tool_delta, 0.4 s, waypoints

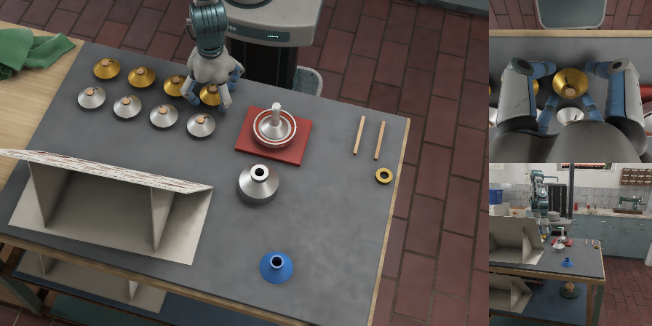R -73 1203 889, 0 100 0, 48 0 -88, 76, tips 0 -48 157, 48 0 157, 0 48 158, -48 0 157. Base. Camera 1238, 0 87 50, 100 0 0

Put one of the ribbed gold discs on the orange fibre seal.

R500500500500500500473t500508499i490500500m500489498r510500500 B500500500
